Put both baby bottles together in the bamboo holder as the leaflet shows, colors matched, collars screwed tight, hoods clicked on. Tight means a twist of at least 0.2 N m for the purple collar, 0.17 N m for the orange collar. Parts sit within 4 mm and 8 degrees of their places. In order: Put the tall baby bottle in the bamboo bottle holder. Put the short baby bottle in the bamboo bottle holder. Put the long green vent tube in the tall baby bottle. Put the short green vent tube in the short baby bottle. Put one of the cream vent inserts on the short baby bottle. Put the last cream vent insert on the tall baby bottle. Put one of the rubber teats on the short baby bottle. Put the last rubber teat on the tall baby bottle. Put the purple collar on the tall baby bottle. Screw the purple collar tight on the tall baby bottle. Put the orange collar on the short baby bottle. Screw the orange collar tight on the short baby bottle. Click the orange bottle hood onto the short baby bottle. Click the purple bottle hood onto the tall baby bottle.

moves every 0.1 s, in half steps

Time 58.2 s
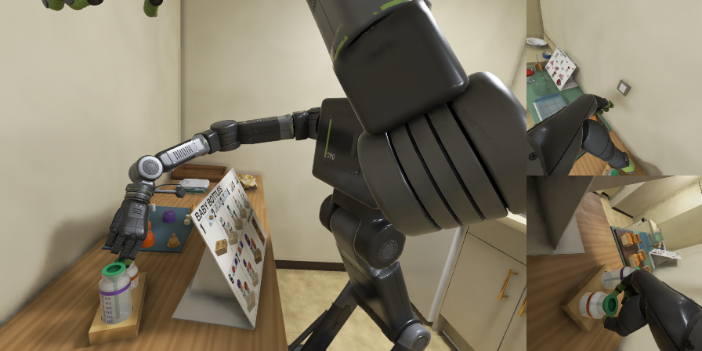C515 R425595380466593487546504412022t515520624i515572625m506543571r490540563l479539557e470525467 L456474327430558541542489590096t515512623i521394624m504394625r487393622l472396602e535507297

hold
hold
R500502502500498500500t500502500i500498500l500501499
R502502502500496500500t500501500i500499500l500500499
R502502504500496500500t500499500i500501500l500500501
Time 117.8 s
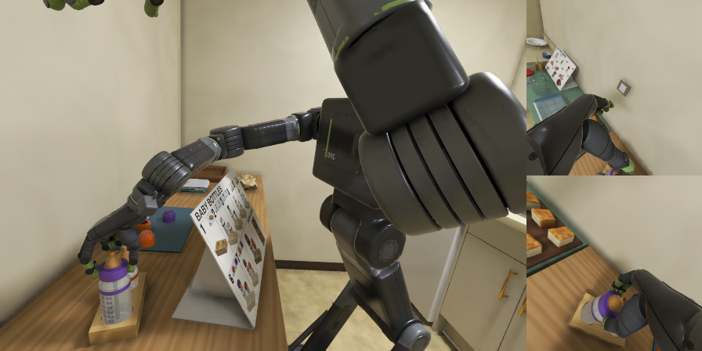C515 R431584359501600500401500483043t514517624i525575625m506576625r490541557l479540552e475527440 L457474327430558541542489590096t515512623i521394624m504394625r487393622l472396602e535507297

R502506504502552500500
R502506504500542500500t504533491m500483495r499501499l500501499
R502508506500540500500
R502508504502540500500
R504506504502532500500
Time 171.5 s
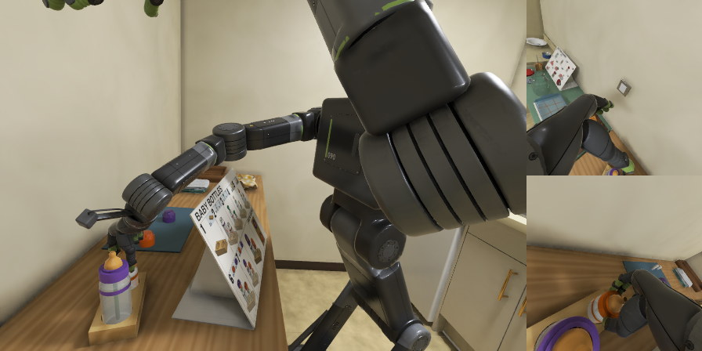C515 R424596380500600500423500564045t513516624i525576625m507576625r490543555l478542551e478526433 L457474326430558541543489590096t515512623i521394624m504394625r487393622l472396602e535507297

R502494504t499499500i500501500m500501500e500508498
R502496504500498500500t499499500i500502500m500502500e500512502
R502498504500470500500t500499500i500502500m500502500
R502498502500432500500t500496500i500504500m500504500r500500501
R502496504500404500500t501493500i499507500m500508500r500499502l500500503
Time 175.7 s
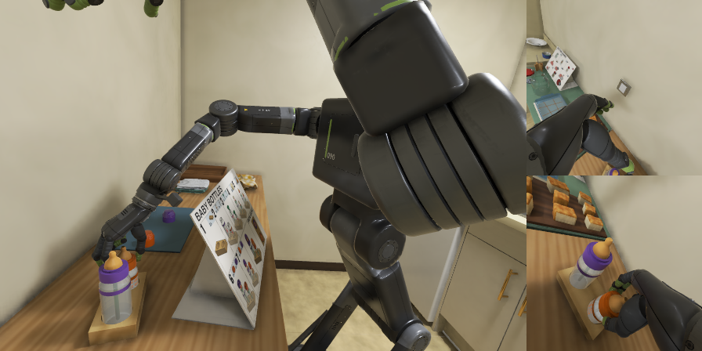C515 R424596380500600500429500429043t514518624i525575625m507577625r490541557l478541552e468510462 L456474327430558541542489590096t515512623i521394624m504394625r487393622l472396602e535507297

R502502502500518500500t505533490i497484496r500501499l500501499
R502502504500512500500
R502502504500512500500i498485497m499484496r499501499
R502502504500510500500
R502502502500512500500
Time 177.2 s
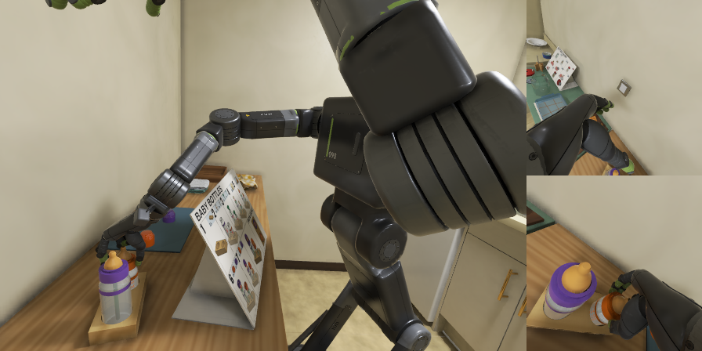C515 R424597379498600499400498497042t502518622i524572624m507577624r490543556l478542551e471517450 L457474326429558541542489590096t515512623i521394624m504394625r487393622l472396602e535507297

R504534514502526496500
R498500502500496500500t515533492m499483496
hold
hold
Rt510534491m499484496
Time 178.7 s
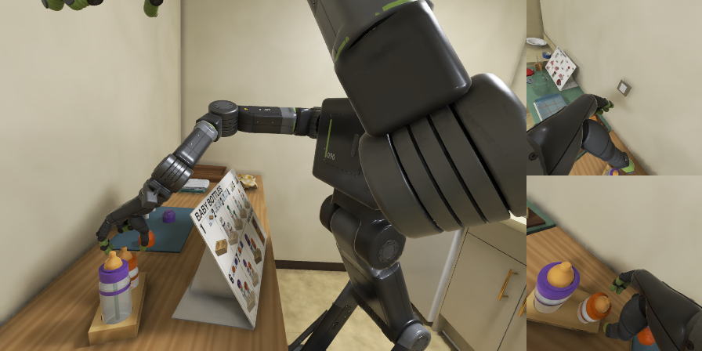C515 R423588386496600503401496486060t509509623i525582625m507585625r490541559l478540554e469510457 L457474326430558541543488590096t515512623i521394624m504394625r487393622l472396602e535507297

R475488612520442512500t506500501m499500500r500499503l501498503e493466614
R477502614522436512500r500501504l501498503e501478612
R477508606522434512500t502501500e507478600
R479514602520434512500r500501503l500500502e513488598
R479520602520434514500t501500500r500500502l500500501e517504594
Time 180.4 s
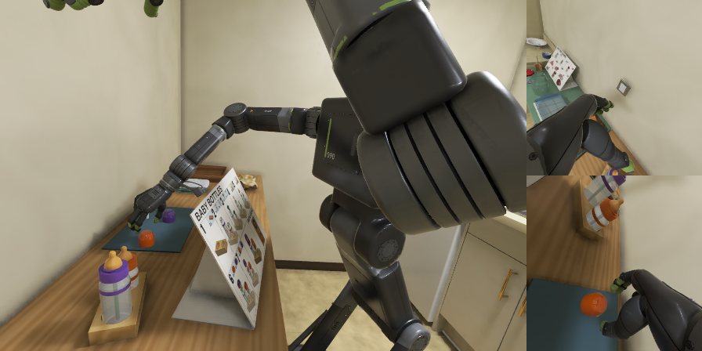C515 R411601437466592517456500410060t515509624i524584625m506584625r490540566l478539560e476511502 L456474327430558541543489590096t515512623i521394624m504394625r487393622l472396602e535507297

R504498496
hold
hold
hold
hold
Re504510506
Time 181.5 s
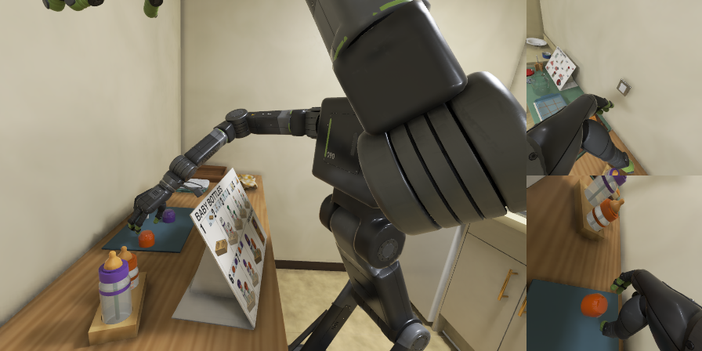C515 R412601436466593517456500410060t515509624i524584625m506584625r490540566l478539560e478516505 L456475327430558541542489590096t515512623i521394624m504394625r487393622l472396602e535507297

hold
hold
R500512500i500501500m500501500
R498530500t500499500
R498548500
R500552500
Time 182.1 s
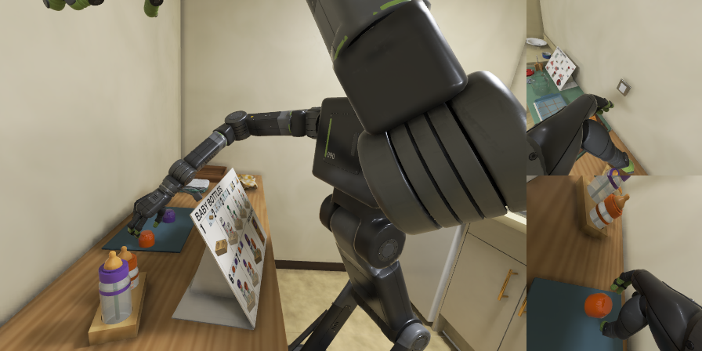C515 R411606436466593517456500410061t515509624i524585625m506585625r490540566l478539560e477519503 L456474327430558541542489590096t515512623i521394624m504394625r487393622l472396602e535507297

R502548502
R502536500
R502518500 L504498500
R502506500
hold
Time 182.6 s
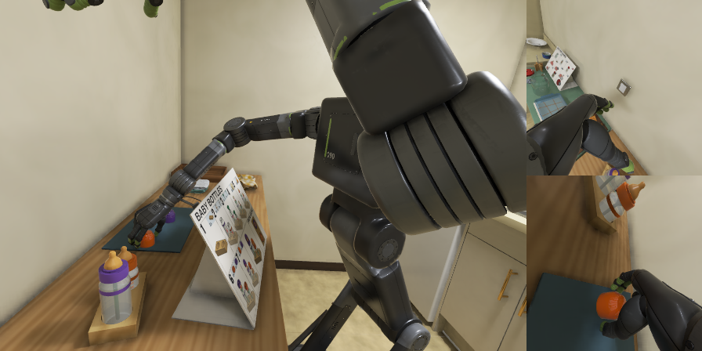C515 R411614436466593517456500410061t515508624i524585625m506585625r490540566l478539560e477525501 L456474327430558541542489590096t515512623i521394624m504394625r487393622l472396602e535507297

hold
Rt500506500i500494500m500494500
R502498500500498500500t500512500i500488500m500489500
R502498500500496500500t500512500i500487500m500488500
R502496500500496500500t500511500i500489500m500489500
R502496500500496500500t501503500i499499500m500500499
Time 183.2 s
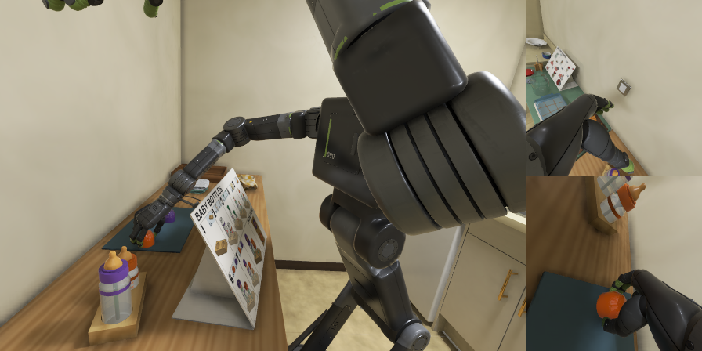C515 R411614436466593516457500410044t514515625i525575626m506574626r490540566l478539560e477524500 L456475327430558541542489590096t515512623i521394624m504394625r487393622l472396602e535507297

R502494502500496500500t502512498i499497499m500498498r500500497l501500498
R502474500t502520496i498494499m500495498
R502446500t502520496i499491498m500492498r500500497l501500497
R504414498500496500500t501520496i499487498m500489498r500500497
R506396492502492500500r500500497l501500498
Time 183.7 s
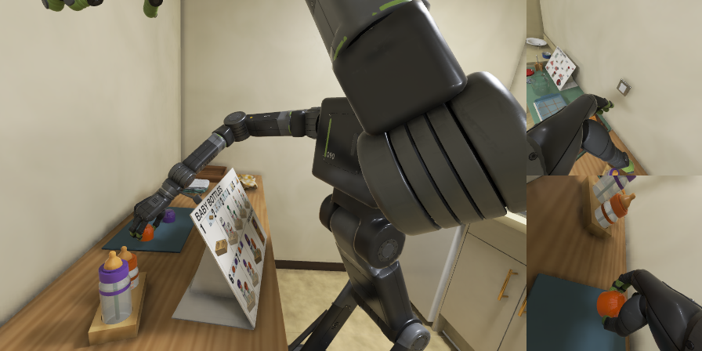C515 R411606436465593515459500409042t515518624i524576625m506576625r490540563l479539557e477518503 L456475327430558541542489590096t515512623i521394624m504394625r487393622l472396602e535507297

R514398462500476500500r500500497l500500498
R521416434500458500500r500500497l500500498e488444480
R525434414500446500500e490486476
R525448412502444500500r500501497l500501498e492524478
R527456412500440500500e488538468
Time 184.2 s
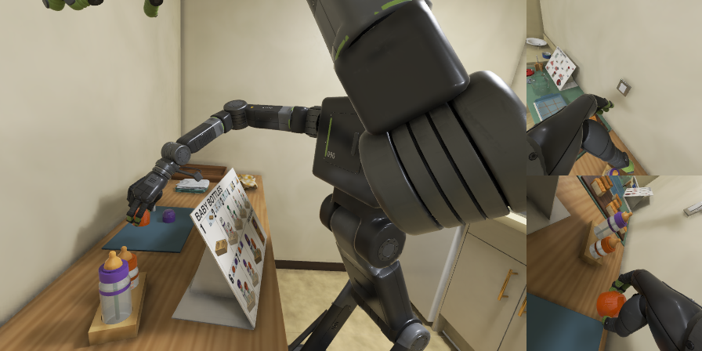C515 R415586421462592504491500400042t515518624i524576625m507575625r490540559l479540554e475509500 L456474327430558541542489590096t515512623i521394624m504394625r487393622l472396602e535507297

R529460410500434500500
R529462406498430500500r499501499l500501498
R531464398498430500500
R529472394500434500500
R529478390500440500500r500501499e483518380
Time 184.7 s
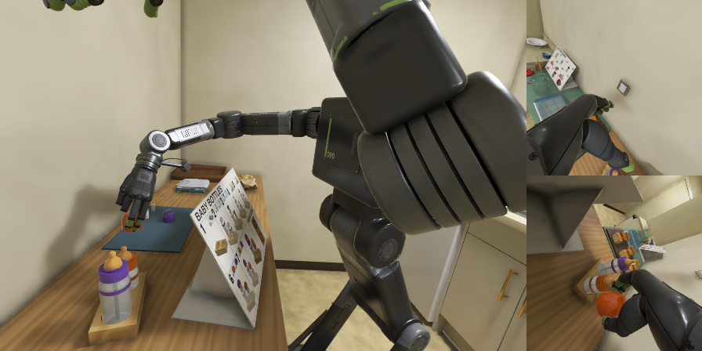C515 R421578397466592483545500411042t515518624i524576625m507575625r490542557l478541551e471517484 L456474327430558541542489590096t515512623i521394624m504394625r487393622l472396602e535507297

R527492402500454500500e489510386
R521506428500472502500
R516514458500488502500
R508510484
hold
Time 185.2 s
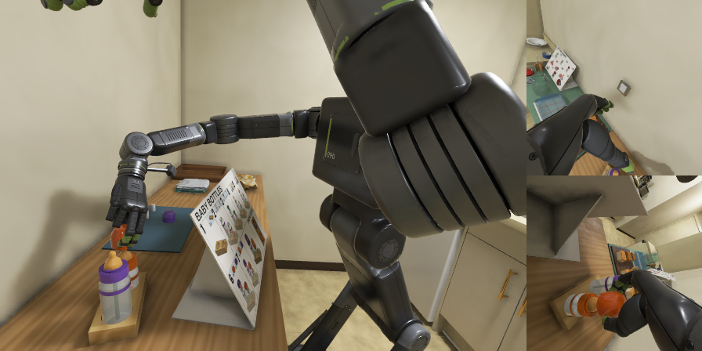C515 R425579380471593476564500423042t515518624i524576625m507575625r490542556l478541551e469520467 L456475326430558541542489590096t515512623i521394624m504394625r487393622l472396602e535507297

hold
hold
hold
hold
hold
R502498504
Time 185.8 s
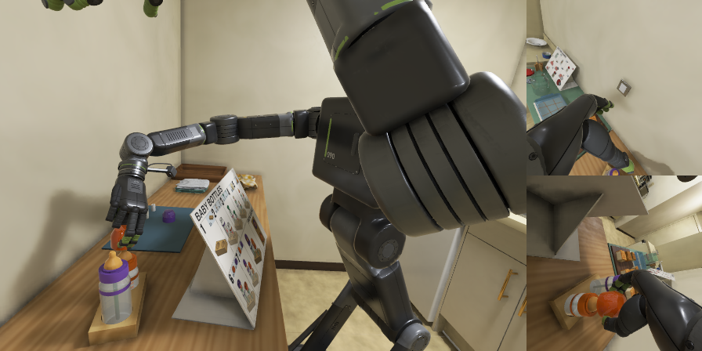C515 R425579380471592476564500423042t515518624i524576625m507575625r490542556l478541551e469520467 L456475326430558541542489590096t515512623i521394624m504394625r487393622l472396602e535507297

hold
hold
hold
R502508502500500498500
R502522502
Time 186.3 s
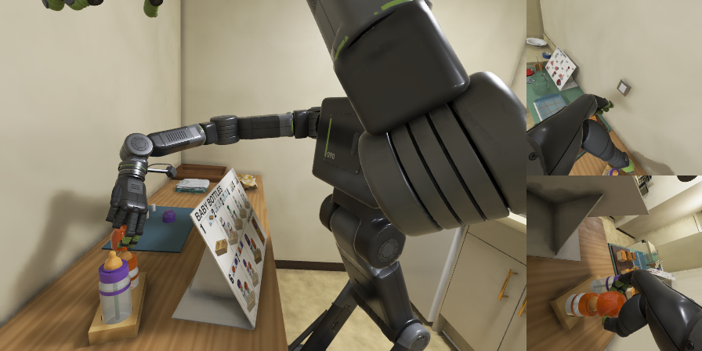C515 R425581380471593476564500423042t515518624i524576625m507575625r490542556l478541551e469520467 L456475327430558541542489590096t515512623i521394624m504394625r487393622l472396602e535507297

R502534500500500496500
R500534500
R500532502
R502524502
R504518502
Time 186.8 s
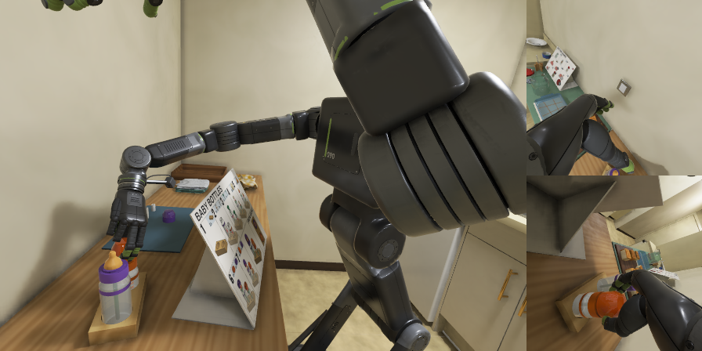C515 R425589380473593476564499423042t515518624i524576625m507575625r490542556l478541551e470525464 L456475327430558541542489590096t515512623i521394624m504394625r487393622l472396602e535507297

R502512502
R502512502
R502516502
R502520504
R500522504
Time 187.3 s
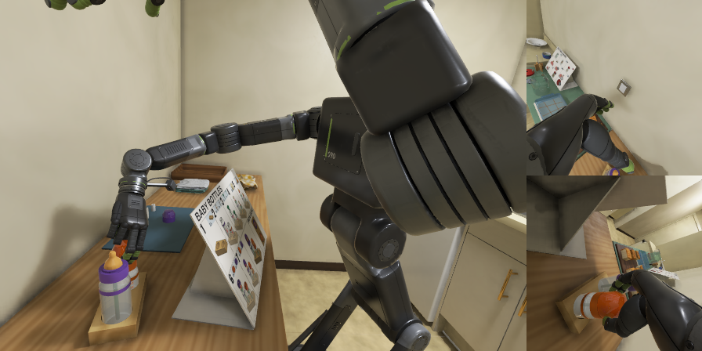C515 R425590380472593475564498423042t514518624i524575625m506575625r490542556l478541551e471527463 L457474327429558541542489590096t515512623i521394624m504394625r487393622l472396602e535507297

hold
R502520504
hold
Rt504521496r500501500l500501500
hold
R500512504t502511499i499495500m500495499
R500500504t499500500i500499500m500499500r500499500l500499500
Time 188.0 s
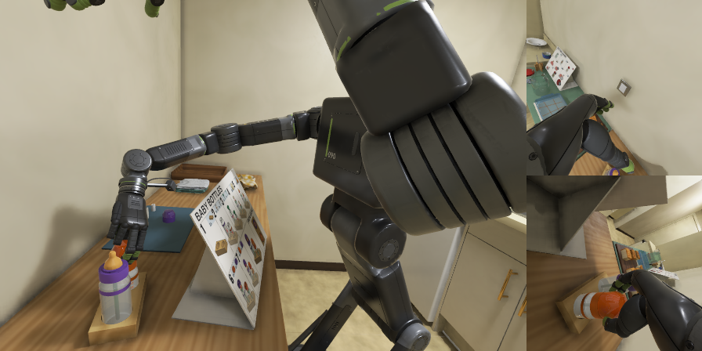C515 R425590380472593475564498423043t513517624i524575625m506575625r490543556l478542551e471527463 L457475327430558541543489590096t515512623i521394624m504394625r487393622l472396602e535507297

R500494504t500499500i500501500m500501500
R502494504t500499500i500501500m500502500
R502480504t500499500i500502500m500502500e496482504
R504454504t500498500i500503500m500503500
R500428516500504500500t501493500i500508500m500507500r500500503l501499503
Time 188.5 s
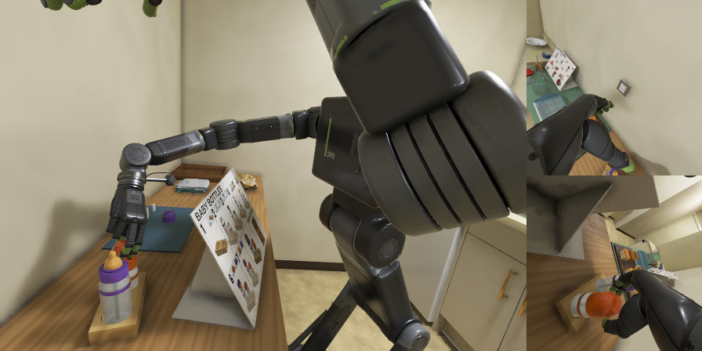C515 R425585380472593476564499423050t513514624i524579625m506578625r490542556l478541551e470524465 L456474327430558541543489590096t515512623i521394624m504394625r487393622l472396602e536507297

R498414538500508500500t501495500i500506500r500499504
R493426570500516500500t502497500r500497504l501499506e497454584
R489452598500522500500m500502500r500499505e505462604
R487482618500526500500r500500504l500500503e513480610
R485500624500528500500r500501503l500500502e525492612
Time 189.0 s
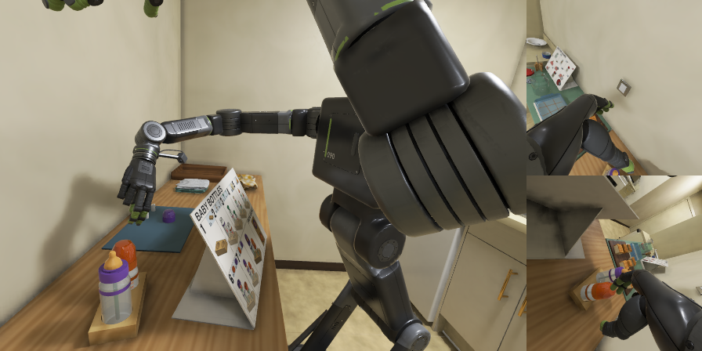C515 R422573401468593481550499414059t515510624i524584625m506584625r490540563l478540557e470515485 L456474327430558541543489590096t515512623i521394624m504394625r487393622l472396602e535507297

R485510624500530500500r500500502e531496606
R487518620500530500500r500500502e535498596
R487520618500532502500l500500501e537498588
R487526620500534500500e541502582
R485530620500534500500e543504576
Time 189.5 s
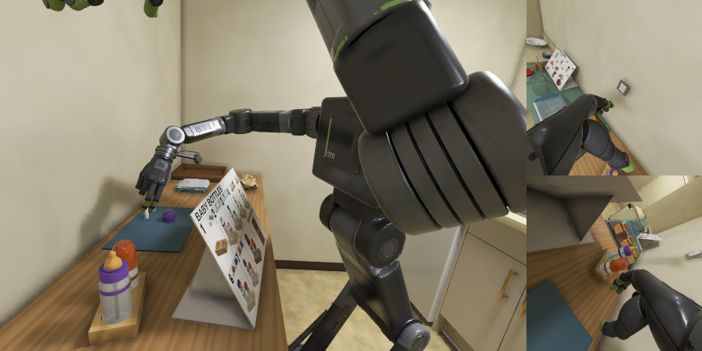C515 R419578430464593490525499403059t515509624i524584625m506584625r490540566l478540559e480514509 L456475327430558541543489590096t515512623i521394624m504394625r487393622l472396602e535507297

R485532618500532500500l501499501e543504566
R487536616502532500500
R487536614502532502500
R487540612502530502500
R487542614500528502500
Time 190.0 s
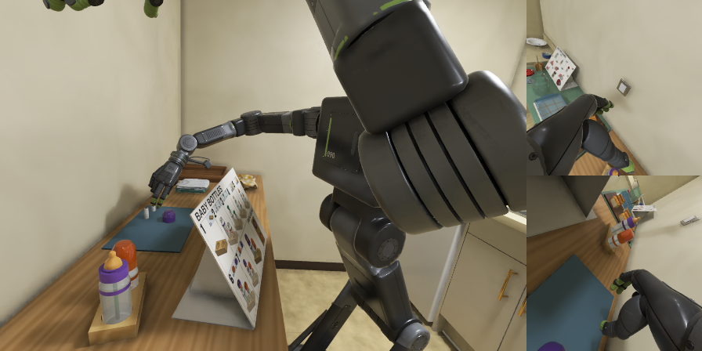C515 R416587459462592500499500400059t515509624i524584625m506584625r490540566l479539560e490515523 L456475327430558541542489590096t515512623i521394624m504394625r487393622l472396602e535507297

R487546610500524500500
R487550606500522500500e526512524
R489550592502516500500
R493548570
R496534540
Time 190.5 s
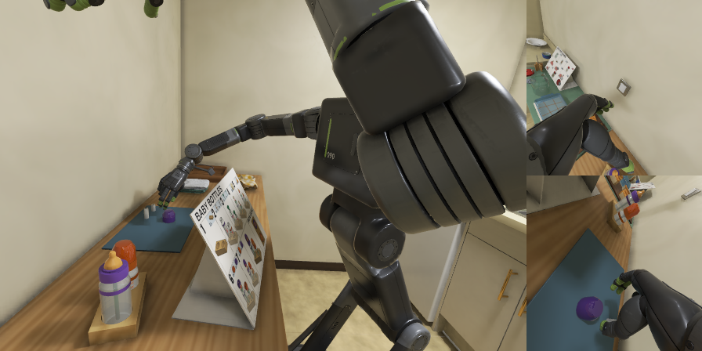C515 R413600481463593505486500401059t515509624i524584625m506584625r490540566l479539560e496519528 L456474327430558541542489590096t515512623i521394624m504394625r487393622l472396602e535507297

R500518516500500502500
hold
hold
R502496498
R502500498t500499500i500502500m500501500
R502512498
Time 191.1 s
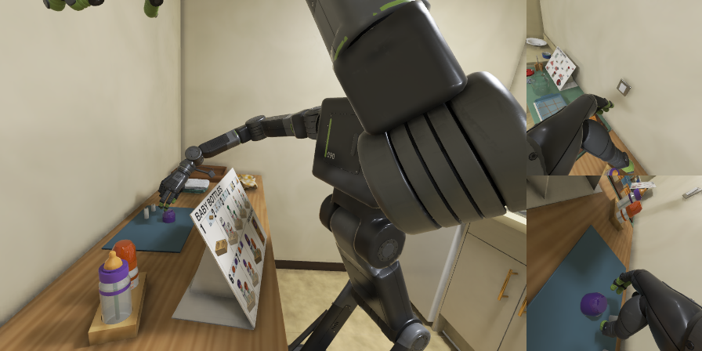C515 R413601482462592505486500401060t515509624i524584625m506585625r490540566l479539560e496521528 L456474327430558541542489590096t515512623i521394624m504394625r487393622l472396602e535507297

R502528496
R502542496
R502550496
R504546500
R504536500
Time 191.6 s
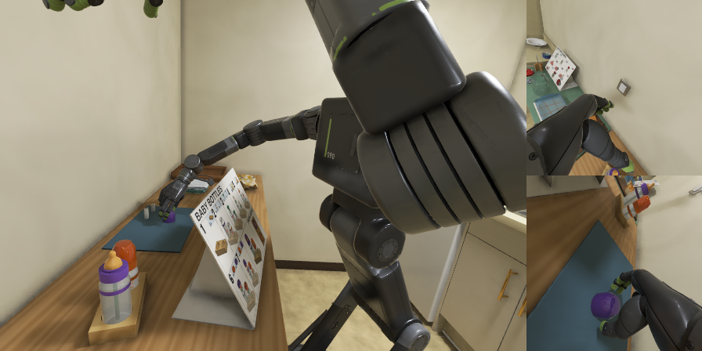C515 R413611482462592505486500401061t515509624i524586625m506585625r490540566l479539560e495527525 L456475327430558541542489590096t515512623i521394624m504394625r487393622l472396602e535507297

R502518500
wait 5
R502496498
hold
hold
R502496498
hold
hold
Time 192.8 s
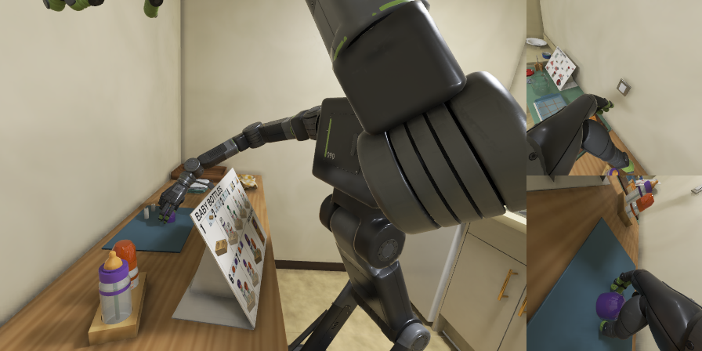C515 R413614482462592505486500401061t515509624i524586625m506585625r490540566l479539560e495528524 L456474327430558541542489590096t515512623i521394624m504394625r487393622l472396602e535507297

Rt500506500i499494500m500494500
R502496500500498500500t500512500i499489500m500489500
R502496500500496500500t500512500i500488500m500488500
Rt500511500i500488500m500489500
R504498498500496498500t500503499i500499499m500500499l500500499
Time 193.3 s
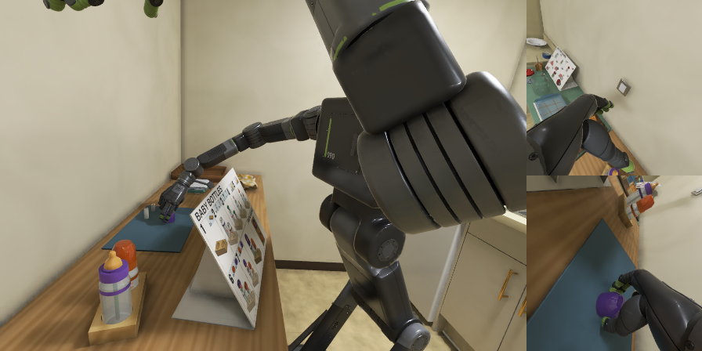C515 R413614482462592504488500401044t515516625i524575626m506575626r490540566l479539560e494529524 L456474327430558541542489590096t515512623i521394624m504394625r487393622l472396602e535507297

R504494498t501512498i499498499m500498498r500500498l500500498
R504478488500496500500t502520496i499495499m500495498r500500497l501500497
R506456476i499491499m499492498r500500497e498470508
R511440446500494500500t502520496i499488498m499489497r500500497l501500497e492458504
R515434422500494500500i499487498m500488497r500500497
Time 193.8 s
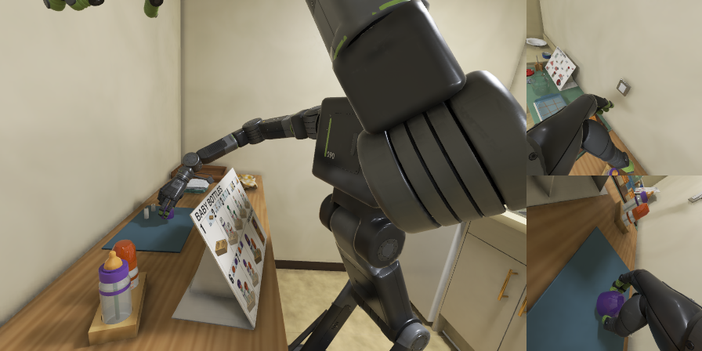C515 R414606475462593503491500400043t515518624i524577625m506576625r490540562l480539556e494524525 L456474327430558541543489590096t515512623i521394624m504394625r487393622l472396602e535507297

R519436400500492500500i499488498r500500497l500500497
R521440398500492500500t501520496r500500497
R521444392500490500500
R521446394500488500500r500501498l500501498e468472468
R521448392500488500500
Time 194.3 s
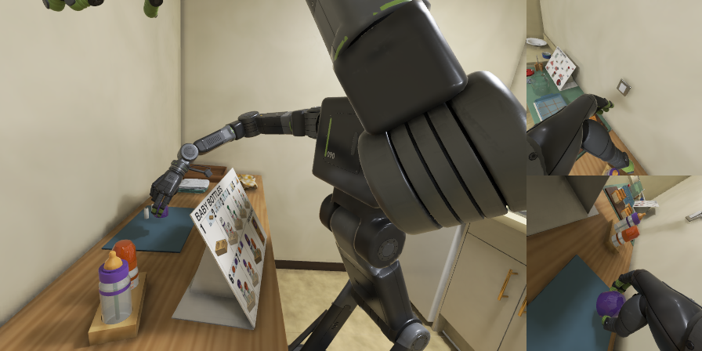C515 R417594453462593501498500400043t515518624i524576625m507576625r491540558l479539553e489517521 L456475327430558541542489590096t515512623i521394624m504394625r487393622l472396602e535507297

R521448392500488500500
R523450392500488500500m499490498r499501499l500501499
R523450390500488500500e461474444
R521454390500488500500e461472438
R521454390500488500500r500501499l500501499
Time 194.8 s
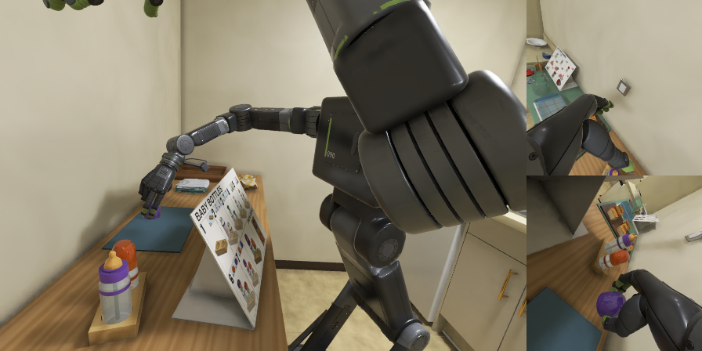C515 R421581424462592497509500400043t515518624i524576625m506576625r490542557l478541552e480510509 L456474327430558541542489590096t515512623i521394624m504394625r487393622l472396602e535507297

R521456390500488500500
R523456390498488500500
R523458390498488500500e469480424
R523460390500488500500
R521460390500490502500
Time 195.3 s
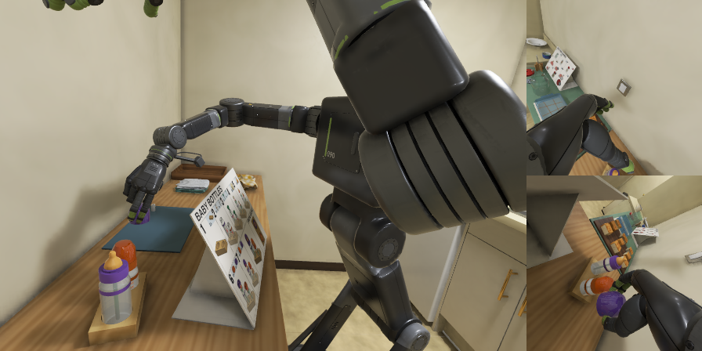C515 R426572397463593493519500402043t515518624i524576625m506576625r490542556l478542551e472505491 L456474327430558541542489590096t515512623i521394624m504394625r487393622l472396602e536507297

R521464390500490502500
R523466388498490500500e485486402
R523470386498490500500e491488400
R521476388e495496396
R521486396500496502500e501508402
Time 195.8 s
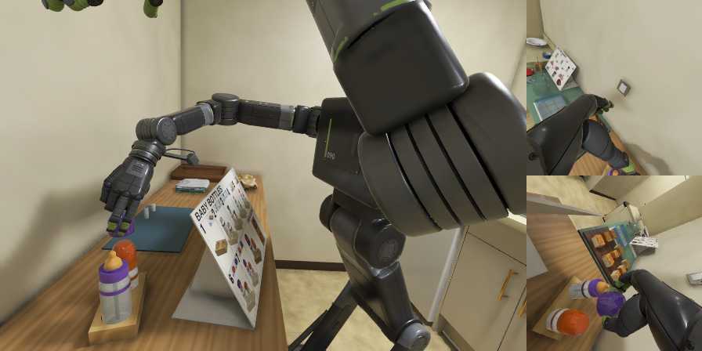C515 R430565369464593490526500403043t515518624i524576625m506576625r490542556l478542551e468503469 L456474327430558541542489590096t515512623i521394624m504394625r487393622l472396602e535507297

R517502416e503514414
R513520444500498500500e505522444
R506514474e504514470
R504508494
hold
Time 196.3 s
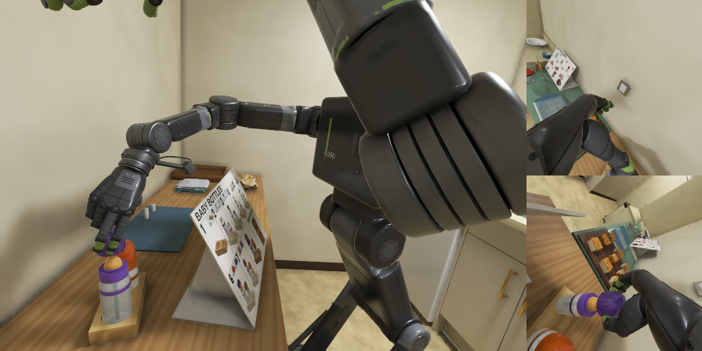C515 R432568358464593490527500404043t515518624i524576625m506576625r490542556l478542551e469506456 L456475326430558541542489590096t515512623i521394624m504394625r487393622l472396602e535507297

hold
hold
hold
hold
R502498504
hold
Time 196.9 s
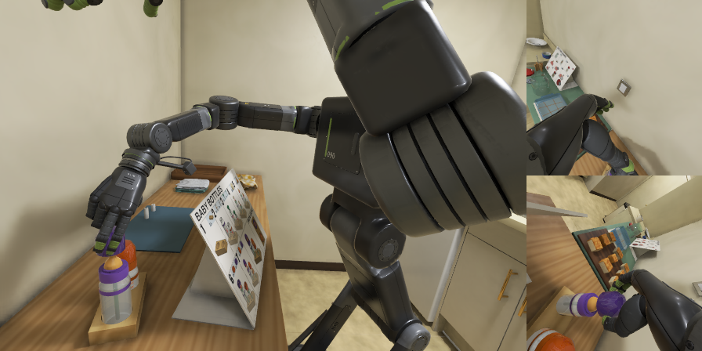C515 R432568358463593490527500404043t515518624i524576625m506576625r490542556l478542551e469506456 L456475326430558541543489590096t515512623i521394624m504394625r487393622l472396602e536507297

hold
R500498504
hold
hold
R504510502t500520496m501490497r500501499
R504522502
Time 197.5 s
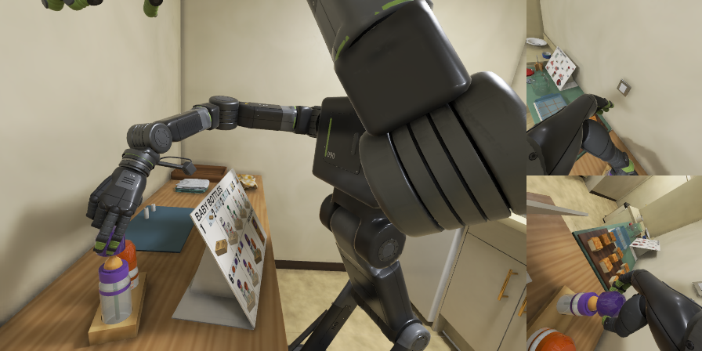C515 R431569359463593490527500404043t515518624i524576625m506576625r490542556l478542551e469506456 L456475326430558541542489590096t515512623i521394624m504394625r487393622l472396602e536507297

R504534504
R502534504
R502532502
R502524502
R500518502
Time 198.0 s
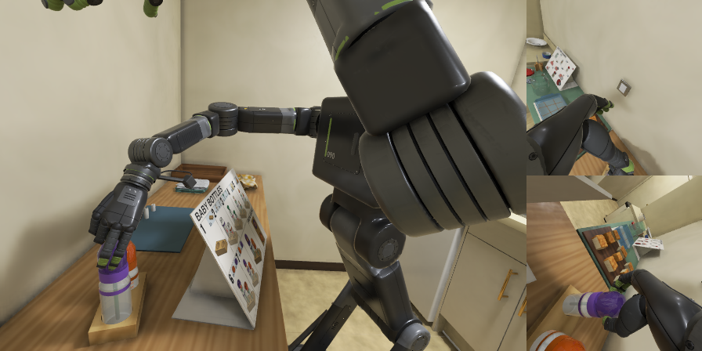C515 R432577359464593490527500404043t514518624i524576625m507576625r490543556l478542551e469511455 L456475326430558541542489590096t515512623i521394624m504394625r487393622l472396602e536507297

R500514504
R502512504
R502516504
R502520504t503520496
R500522504
